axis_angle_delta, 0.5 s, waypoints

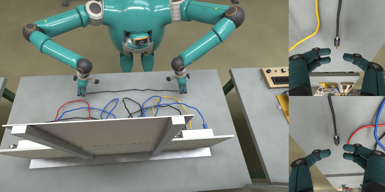R 413 -344 61, 1 -34 -94, 100 0 1, 27, tips 0 -23 129, 12 22 130, -12 22 131. L 427 263 61, 5 34 -94, -99 14 0, 27, tips 0 23 129, 12 -21 130, -12 -22 130. Base. Camera 894 -36 931, -43 6 -90, 7 100 3

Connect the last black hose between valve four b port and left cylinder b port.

right position: 0.0 -0.4 -6.0; rotation: -0.01 0.03 1.00 3.0; gripper: 2.7; thumb: 0.0 -0.1 0.0; index: 0.0 0.0 0.0; middle: 0.0 0.0 -0.1
left position: -0.2 -0.4 -6.0; gripper: 2.7; thumb: 0.0 0.0 0.0; index: 0.0 0.0 0.0; middle: 0.0 0.0 0.0
base: 0.0 0.0 0.0
